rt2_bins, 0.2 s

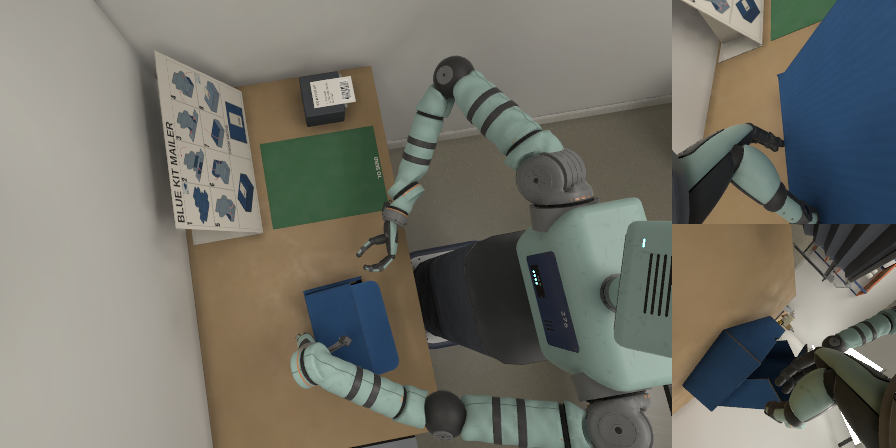R 412 -159 113, 94 32 -6, -32 95 2, 22, tips 12 22 104, 17 57 106, 3 56 105. L 556 39 92, -35 39 -85, -57 64 52, 81, tips 12 7 103, 18 -86 105, 3 -90 105. Base. Camera 516 -93 1209, -5 -15 -99, -98 18 2

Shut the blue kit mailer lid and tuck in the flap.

0 128 127 153 128 128 122 187 128 128 128 128 128 128 128 128 128 128 128 128 128 128 128 0 128 128 128 128 128 128 128 128 128 128 128 128
